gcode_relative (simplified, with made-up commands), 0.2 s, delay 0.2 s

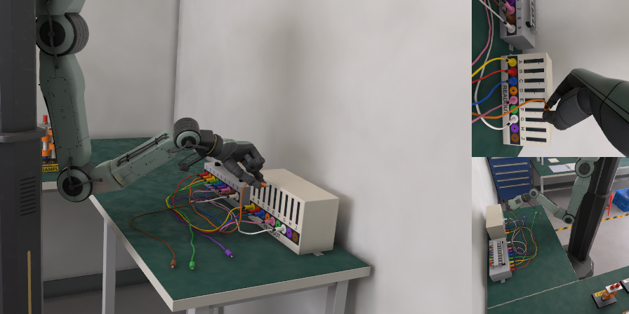R 430 -434 176, 25 -72 -65, 97 16 19, 0, tips 19 43 148, 22 68 150, 8 54 76, -13 52 67. Base. Camera -918 -1265 663, 80 54 -26, 58 -81 8

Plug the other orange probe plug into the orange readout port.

G91 G1 X5.1 Y7.8 Z-24.6 A-0.8 B1.8 C12.2 S0.0
